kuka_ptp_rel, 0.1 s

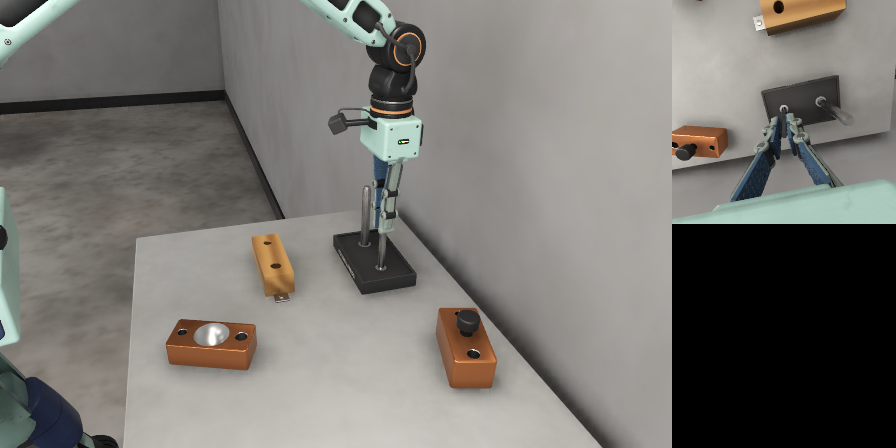R joints -2 50 -5 75 5 55 5, 633 -9 120, 0 0 -100, 14 99 0, 11. Torso joints 410. Base. Camera 187 -650 528, 43 77 -47, 88 -48 1

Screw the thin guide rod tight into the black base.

PTP_REL {A1 -1.69, A2 0.15, A3 -2.71, A4 0.14, A5 2.39, A6 0.00, A7 10.49}
GRIP(0.0)
